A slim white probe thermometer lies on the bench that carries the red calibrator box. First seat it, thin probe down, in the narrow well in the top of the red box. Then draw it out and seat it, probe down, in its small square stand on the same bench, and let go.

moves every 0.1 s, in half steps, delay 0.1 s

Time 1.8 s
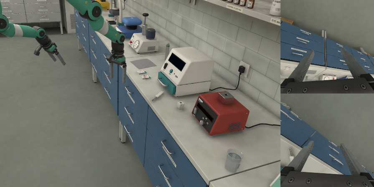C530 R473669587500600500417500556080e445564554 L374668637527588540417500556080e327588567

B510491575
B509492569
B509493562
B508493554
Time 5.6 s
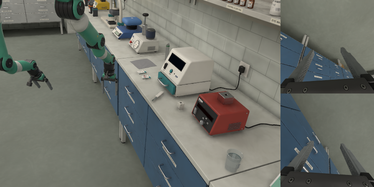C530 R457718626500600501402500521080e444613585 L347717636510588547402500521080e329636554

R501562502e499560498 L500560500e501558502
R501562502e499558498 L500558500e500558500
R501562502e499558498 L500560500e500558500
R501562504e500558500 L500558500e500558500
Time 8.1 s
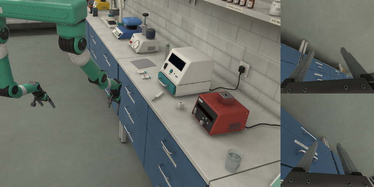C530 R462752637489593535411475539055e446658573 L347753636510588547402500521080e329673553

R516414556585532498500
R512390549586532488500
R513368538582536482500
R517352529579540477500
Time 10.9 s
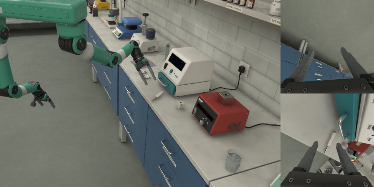C530 R524682607549573452576438483055e461637587 L347753636510588547402500521080e329673553

R549500425539534541500
R539496439535526534500
R522496462523516521500
hold
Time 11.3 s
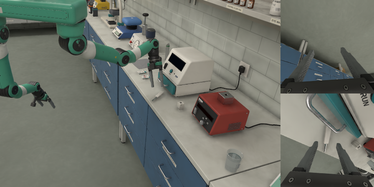C530 R534682593515592465582469452055e478630578 L347753636510588547402500521080e329673553

R501500498503502503500
R500502500
hold
hold
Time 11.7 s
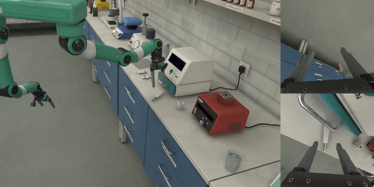C530 R534682592511594467582472449055e481629576 L347753636510588547402500521080e329673553

hold
R501522496501500502477
R502544491502502501500
R502558487503502503500
R501556487
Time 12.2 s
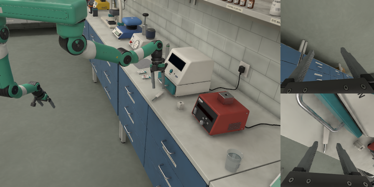C530 R535685591511594468582473449053e481629575 L347753636510588547402500521080e329673553

R502544491503502503500
R500534494
R501520498502502501500
hold
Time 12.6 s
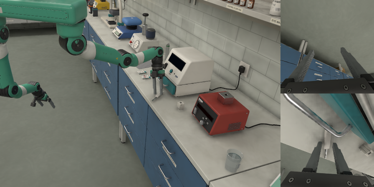C530 R535693589509595469581475447032e481630574 L347753636510588547402500521080e329673553

hold
R500500500502500499500
R500500500502500499468
hold
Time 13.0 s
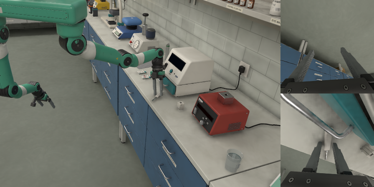C530 R535694589509595470581476447032e481631573 L347753636510588547402500521080e329673553

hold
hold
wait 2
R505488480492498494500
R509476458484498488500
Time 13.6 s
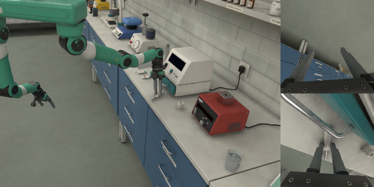C530 R535694589509595470581476447022e481631573 L347753636510588547402500521080e329673553

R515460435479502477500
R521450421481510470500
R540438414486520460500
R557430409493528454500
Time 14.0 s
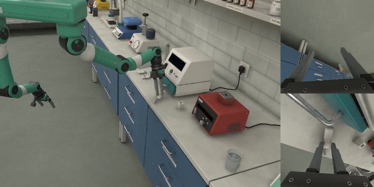C530 R537689580518591462577463449023e478639570 L347753636510588547402500521080e329673553

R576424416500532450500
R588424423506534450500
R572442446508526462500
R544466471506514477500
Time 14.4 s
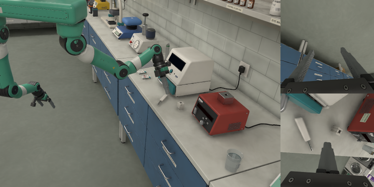C530 R548677566535583457555444438000e478643565 L347753636510588547402500521080e329673553

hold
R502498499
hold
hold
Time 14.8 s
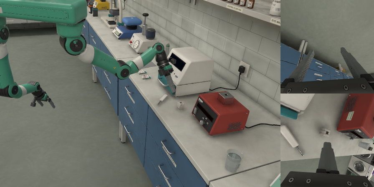C530 R554672562540581457545441433000e480642563 L347753636510588547402500521080e329673553

R482506524501492512540
R464514548505482524540
R447524569511470530540
R444532574514466533536
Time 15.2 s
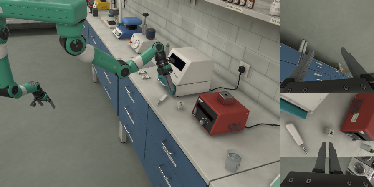C530 R550674567536584460553446435015e480642564 L347753636510588547402500521080e329673553

R457532558505472540500
R471530537494480545500
R481542526496478543500
R479562523506474536488
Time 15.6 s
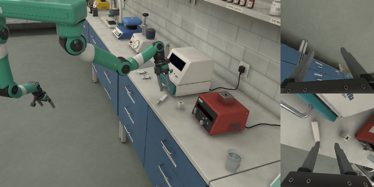C530 R544678576524591467572460443044e480639567 L347753636510588547402500521080e329673553

R481576514510478526500
R489572505508486514500
R498556501
R501540498502498501500
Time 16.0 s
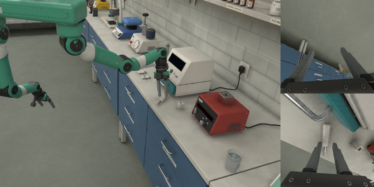C530 R541690578512595471584475452032e483636567 L347753636510588547402500521080e329673553

R501524498
R501510498501500502468
hold
hold
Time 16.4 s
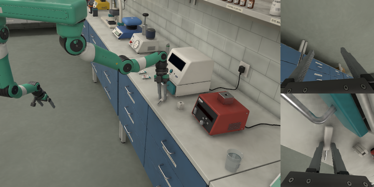C530 R541694578511595472585476453022e483636566 L347753636510588547402500521080e329673553

hold
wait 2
R508488483500502492500
R516474468501506483500
R524454447502512472500
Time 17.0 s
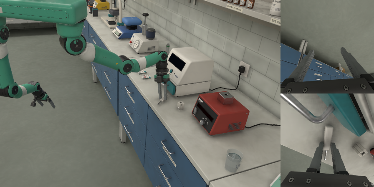C530 R542693577512595472584475452022e483636566 L347753636510588547402500521080e329673553

R534438436503518468500
R548426428504528463500
R562418426507536460500
R575414428512540457500
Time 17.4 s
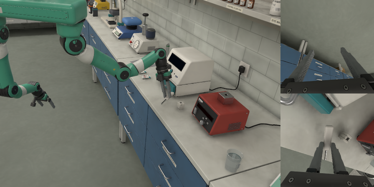C530 R548683567527592472572462442022e480644560 L347753636510588547402500521080e329673553

R585412434516540456500
R591412440518540455500
R597410445518538455500
R598408449520534453500
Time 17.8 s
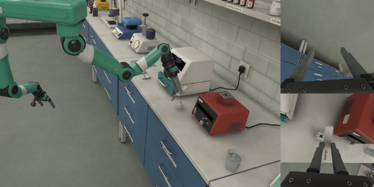C530 R562669556543586473545453424022e484641555 L347753636510588547402500521080e329673553

R596404451521530450500
R594402450522526446500
R592400451523524441500
R593400448523522437500
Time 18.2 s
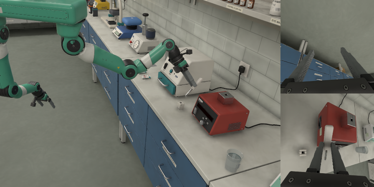C530 R578652547561574473517455412022e489636551 L347753636510588547402500521080e329673553

R595400446524522433500
R596406443526520430500
R595416441529518429500
R592438444532512432500
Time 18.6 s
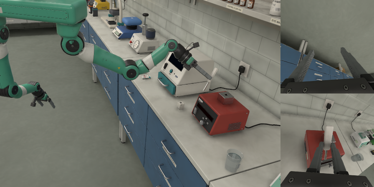C530 R594636538582551473490467406022e492634546 L347753636510588547402500521080e329673553

R585458448534508438500
R571482459534502451500
R555498467529500463500
R534506480521498477500
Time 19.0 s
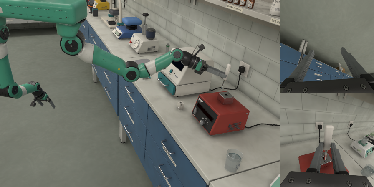C530 R608629530594526477478492403022e493633540 L347753636510588547402500521080e329673553

hold
R505504496
hold
hold
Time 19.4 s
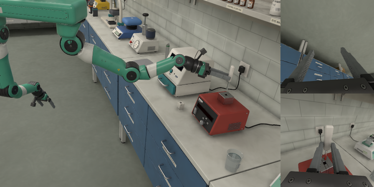C530 R612630528596520479478500402022e493633537 L347753636510588547402500521080e329673553

hold
R503512503498500501500
R504522505
R504530505
R502530501498500501500
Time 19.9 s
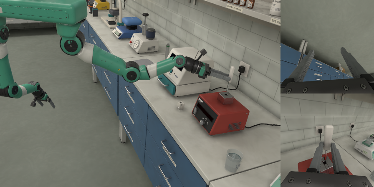C530 R612631528596520479478500402022e494632538 L347753636510588547402500521080e329673553

R502528499
R500530500
R500536500
R500544500
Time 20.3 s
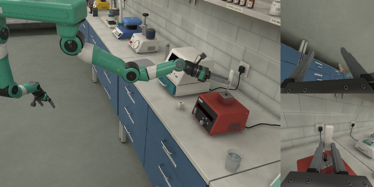C530 R612636528596520479478499402022e493633538 L347753636510588547402500521080e329673553

R500546500
R500544500
R500534500
R500520500
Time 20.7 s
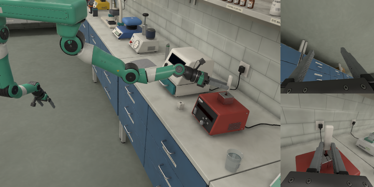C530 R612644528595520478478499402022e492635538 L347753636510588547402500521080e329673553

R500510500
R500506500
hold
hold
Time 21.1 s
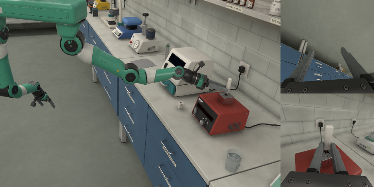C530 R612646528596520479478499402022e492635538 L347753636510588547402500521080e329673553

hold
R500482500
R500456500
R500426500
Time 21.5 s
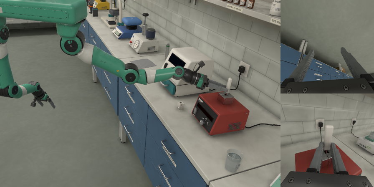C530 R612645528595520478478499402022e492635538 L347753636510588547402500521080e329673553

R501414502501498498500
R493428510509494489500
R483448521521490477500
R469472538530490475500
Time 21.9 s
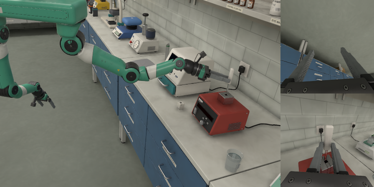C530 R612632529596518481480502402022e493634538 L347753636510588547402500521080e329673553

R457488552537492477500
R441510569537496491500
R427534577532498503500
R415558581515494510500
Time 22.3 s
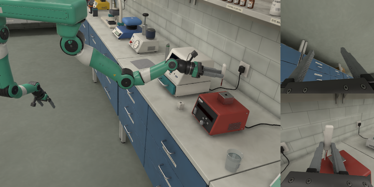C530 R604631538599511488485524404022e487643539 L347753636510588547402500521080e329673553

R409574574495488512500
R410578563476484509500
R413578552464484504500
R415574543456488500500
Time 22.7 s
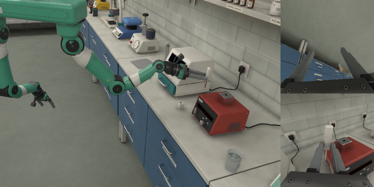C530 R589642550598517494490521403022e475654543 L347753636510588547402500521080e329673553

R414574535454490499500
R415572529461494501500
R417568524474496503500
R424560518492496507500
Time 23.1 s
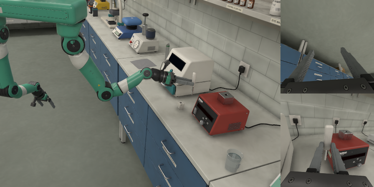C530 R574655556599515495496496400022e460664543 L347753636510588547402500521080e329673553

R437548512507494510500
R459532508
hold
R494504502502498501500
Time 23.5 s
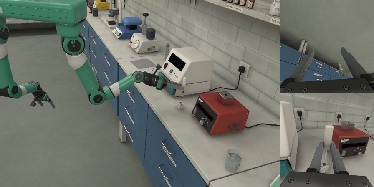C530 R564662558598520498499498400022e449669541 L347753636510588547402500521080e329673553

R500500500
hold
hold
R502510499504500499500
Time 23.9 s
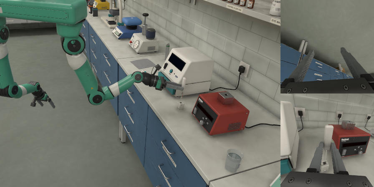C530 R564663558598520499499498400022e448669541 L347753636510588547402500521080e329673553

R502520499
R502528499504500499500
R500526500
R500528500
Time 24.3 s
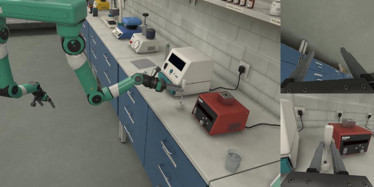C530 R564665558598520499499500400022e448669540 L347753636510588547402500521080e329673553

R500530500
R500538500
R500544500
R500546500
